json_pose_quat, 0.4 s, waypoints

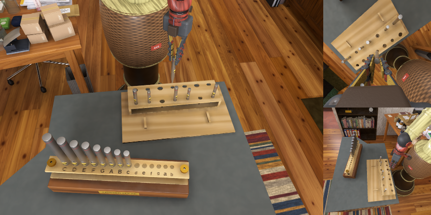R 453 -64 242, 1 -1 -100, -85 -53 -1, 16. Camera 1012 -478 860, -49 32 -81, 52 85 2
{"arm": {"position": [0.453, -0.064, 0.242], "rotation": [0.000, 0.874, -0.486, 0.005], "gripper": 0.016}}

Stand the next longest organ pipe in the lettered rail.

{"arm": {"position": [0.551, -0.173, 0.272], "rotation": [0.003, 0.784, -0.620, -0.001], "gripper": 0.000}}
